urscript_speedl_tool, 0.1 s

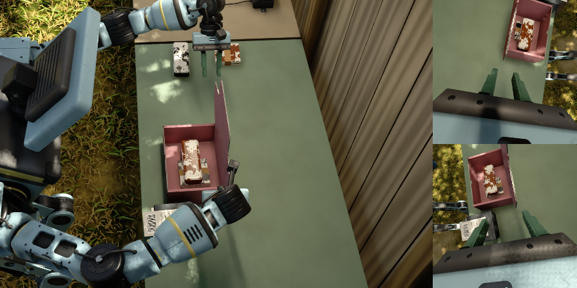R 94 1326 778, -6 81 58, 99 0 11, 73. L 69 1336 1220, 6 85 -53, -99 0 -11, 32. Base. Camera 1541, 5 81 58, 100 -6 0

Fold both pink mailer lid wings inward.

speedl(in_tool([-0.030, 0.061, 0.042, 0.00, 0.00, 0.00]), a=5) # right
rq_move(84) # right
speedl(in_tool([0.000, 0.000, 0.000, 0.00, 0.00, 0.00]), a=5) # left
rq_move(181) # left
set_base([0.000, 0.000, 0.00])
